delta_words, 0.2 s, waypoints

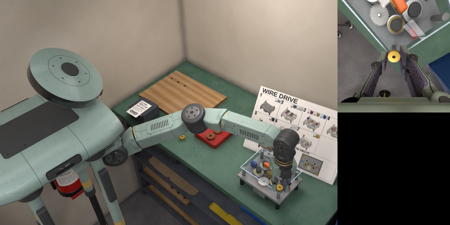R 300 1197 880, 0 100 0, 100 0 10, 26. Camera 1335, -7 66 75, 99 10 0

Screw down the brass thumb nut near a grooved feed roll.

R right 1 away 1 cw 29 close 8
